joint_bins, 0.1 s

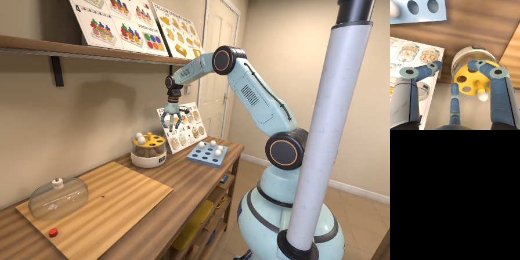R joints 16 38 74 3 61 -84, 588 -167 199, 5 0 -100, 40 92 2, 57, tips 0 -37 147, 32 18 146, -31 18 146. Torso joints 317. Base. Camera 22 619 540, 43 -83 -34, -87 -49 8

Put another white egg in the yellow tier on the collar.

136 127 132 129 125 119 103 128 128 128 128 128 128 128 128 128 128 128 128 128
